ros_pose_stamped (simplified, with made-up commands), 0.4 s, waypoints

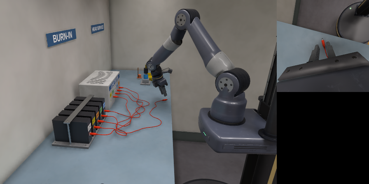R 314 -391 55, -34 -17 -92, -43 90 0, 25. Camera 446 864 557, 3 -93 -37, -100 -3 1
pose: {position: {x: 0.3143, y: -0.3915, z: 0.0550}, orientation: {x: 0.215, y: -0.957, z: 0.044, w: 0.190}}
gripper: {position: 0.0250}

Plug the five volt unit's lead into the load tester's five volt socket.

pose: {position: {x: 0.3135, y: -0.3936, z: 0.0162}, orientation: {x: 0.203, y: -0.959, z: 0.040, w: 0.192}}
